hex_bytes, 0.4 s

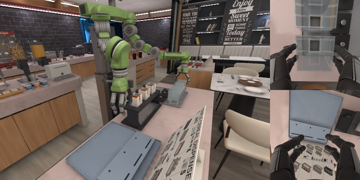R -64 288 478, 0 100 0, 31 0 95, 58, tips 19 -37 146, 18 37 147, -18 37 146, -18 -37 147. L 459 425 1167, -11 98 -17, -85 -1 53, 98, tips 18 56 147, 18 -58 147, -18 -57 147, -18 57 147. Base. Camera 559, -1 39 92, 100 3 0

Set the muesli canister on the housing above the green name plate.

8008008008008008008A58008008008008008008008008008008008008067FF8228008008006158007AC80C8008ED7FE8008EC7FD80070B7FD800800800
